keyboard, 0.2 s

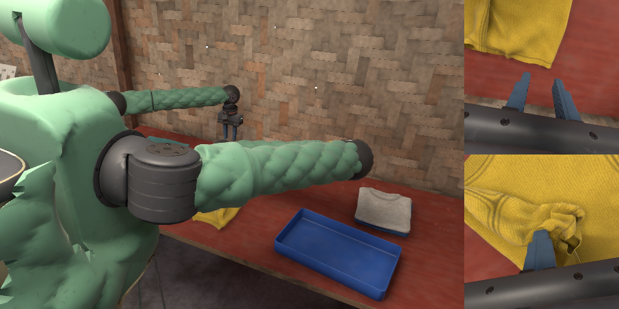R -37 829 1127, 0 100 -1, -61 1 79, 0. L -8 725 1456, 0 100 0, -88 0 47, 34. Base. Camera 1644, 0 49 87, 100 0 0

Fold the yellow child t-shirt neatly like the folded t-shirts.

R> f1
